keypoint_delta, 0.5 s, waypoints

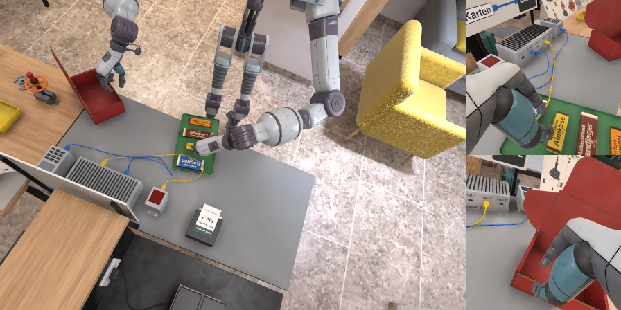R -334 1055 768, 11 98 -14, -80 0 -60, 17, tips 22 32 153, 23 84 155, 9 55 92. L 61 1072 525, -15 89 43, 86 -10 50, 11, tips 22 -36 153, 23 -80 155, 9 -54 93. Base. Camera 1992, 17 90 41, 98 -18 0

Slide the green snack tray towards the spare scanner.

R500500500497500497504500503t500500500i500500500m500500500 L534502560532529409532522436t500500500i500500500m500500500 B500500500
